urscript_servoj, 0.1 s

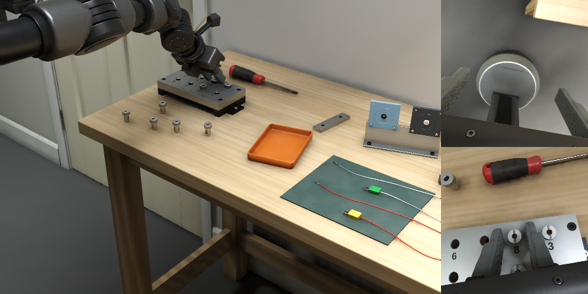R joints 91 1 -124 33 -36 5 129, 847 -133 55, 63 10 -77, 16 -99 0, 29. L joints 134 4 -120 108 -51 34 -166, 455 47 214, 0 0 -100, 0 -100 0, 110. Torso joints 653. Camera -102 -1106 669, 60 61 -51, 70 -71 -2
servoj([1.5827, 0.0097, -2.1676, 0.5827, -0.6223, 0.0926, 2.2538]) # right
rq_move(189) # right
servoj([2.3338, 0.0693, -2.0934, 1.8880, -0.8980, 0.5895, -2.8944]) # left
rq_move(0) # left
set_torso([0.653])

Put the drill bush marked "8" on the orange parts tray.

servoj([1.5796, 0.0088, -2.1672, 0.5798, -0.6207, 0.0922, 2.2531]) # right
